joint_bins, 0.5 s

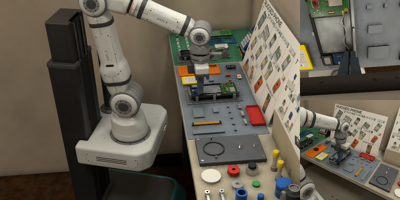R joints -4 -16 130 0 67 -14, 338 20 52, 0 0 -100, 31 -95 0, 2. Torso joints 246. Camera 584 -1363 930, -25 80 -55, 96 26 -6

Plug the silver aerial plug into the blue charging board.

129 127 132 130 122 127 0 128
